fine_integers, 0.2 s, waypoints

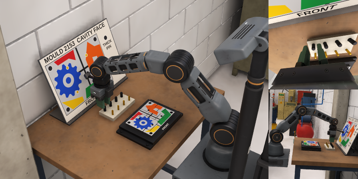R 581 127 61, 1 0 -100, 1 -100 0, 25. Base. Camera -335 1098 1165, 48 -63 -62, -80 -60 -2
58050,12662,6143,-31386,-127,-165,2507,0,0,0

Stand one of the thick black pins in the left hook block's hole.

58101,12693,5029,-31358,57,-78,2507,18,1,3
